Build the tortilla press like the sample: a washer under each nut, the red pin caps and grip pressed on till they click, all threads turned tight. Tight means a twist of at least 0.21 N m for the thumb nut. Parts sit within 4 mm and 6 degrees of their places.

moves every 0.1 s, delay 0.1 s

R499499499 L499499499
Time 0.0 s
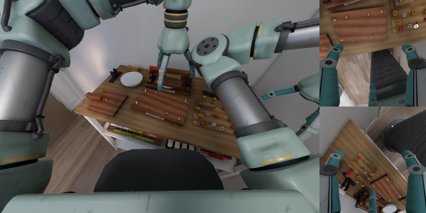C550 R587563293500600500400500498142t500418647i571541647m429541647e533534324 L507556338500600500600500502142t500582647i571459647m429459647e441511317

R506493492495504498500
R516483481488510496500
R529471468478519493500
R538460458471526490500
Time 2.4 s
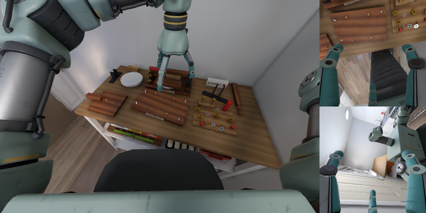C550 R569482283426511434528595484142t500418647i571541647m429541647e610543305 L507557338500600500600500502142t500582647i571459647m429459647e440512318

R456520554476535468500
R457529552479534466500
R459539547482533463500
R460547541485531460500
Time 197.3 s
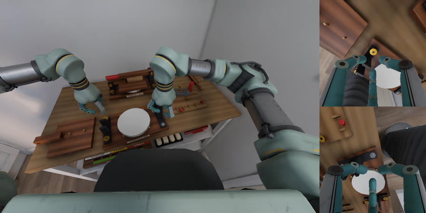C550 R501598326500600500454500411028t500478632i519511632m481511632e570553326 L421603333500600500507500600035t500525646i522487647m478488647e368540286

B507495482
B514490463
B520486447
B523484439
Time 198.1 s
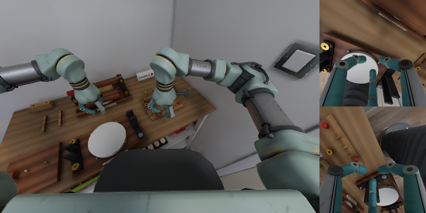C551 R500599325500600499454499411028t500478632i519511632m481511632e567553324 L421603332500600499507501600035t500525646i522487647m478488647e366539282

hold
hold
hold
R502500502
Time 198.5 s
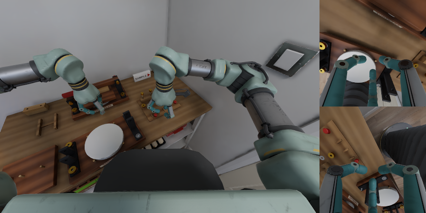C550 R501598326500600500454500411028t500478632i519511632m481511632e570553326 L421602332500600500507500600035t500525646i522487647m478488647e368540286

hold
hold
hold
hold
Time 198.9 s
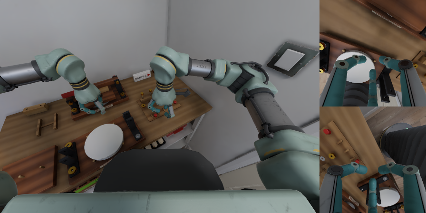C551 R501599326500600500454500411028t500478632i519511632m481511632e569553325 L421603332500600499507501600035t500525646i522487647m478488647e368539286

hold
hold
hold
hold
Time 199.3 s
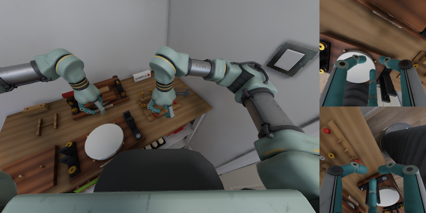C550 R501598326500600500454500411028t500478632i519511632m481511632e570553326 L421603333500600500507500600035t500525646i522487647m478488647e368540286

hold
L516500507500491500500
L532502516500480500500
L553504527500468500500
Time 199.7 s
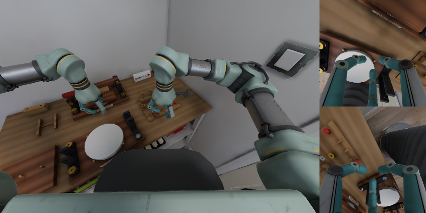C550 R501598326500600500454500411028t500478632i519511632m481511632e570553326 L423603334500600500503500600035t500525646i522487647m478488647e368540287

L566506534500460500500
L575507538500456500500
L578508540501453500500
L578508540501452500500
